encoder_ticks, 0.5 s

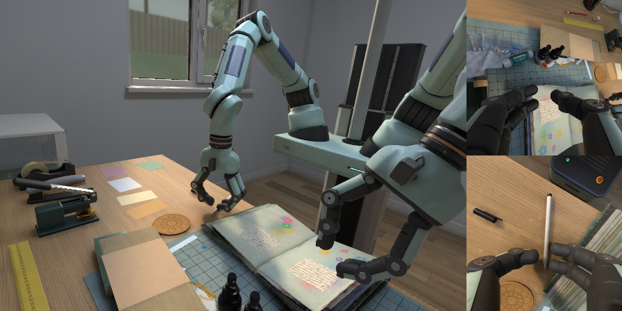R joints -12 57 2 85 -45 55 -93, 648 -66 16, 0 -1 -100, -41 91 0, 17, tips 0 -20 158, 15 19 159, -15 19 160. L joints 7 40 -13 80 10 54 41, 739 321 147, 32 -38 -87, -7 -92 38, 22, tips 0 23 176, 15 -21 178, -15 -21 178. Torso joints 452. Camera 1084 441 382, -66 -69 -30, -74 67 8
1908,2698,2076,3013,1537,2679,994,17,0,-20,158,15,19,159,-15,19,160,2131,2505,1897,2958,2160,2657,2518,22,0,23,176,15,-21,178,-15,-21,178,452

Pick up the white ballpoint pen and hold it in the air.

1912,2715,2073,3012,1535,2659,1005,17,0,-20,159,15,19,161,-15,19,161,2131,2506,1897,2958,2160,2657,2518,22,0,23,177,15,-21,178,-15,-22,178,452
